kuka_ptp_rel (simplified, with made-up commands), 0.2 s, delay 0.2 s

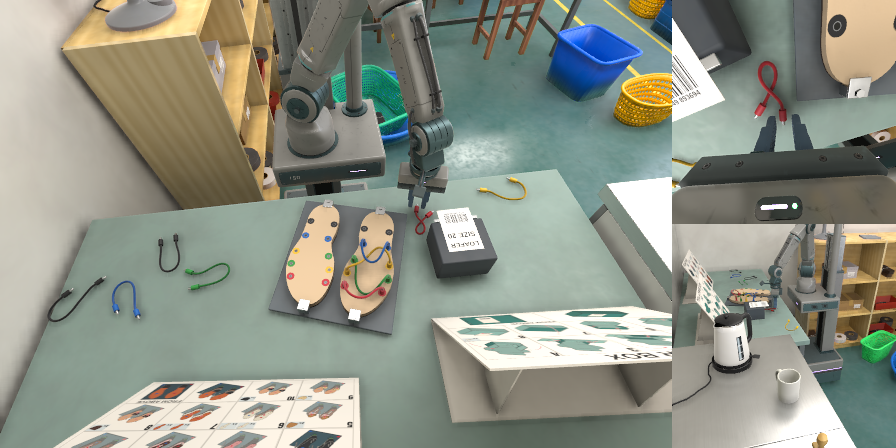R joints -68 24 -32 123 21 38 38, 367 267 831, -1 0 -100, -29 -96 0, 22. Torso joints 423. Camera 884 64 1516, -57 -2 -82, 8 99 -8

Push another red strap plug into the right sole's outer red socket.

PTP_REL {A1 0.14, A2 0.50, A3 0.12, A4 0.31, A5 0.66, A6 -0.69, A7 0.40}
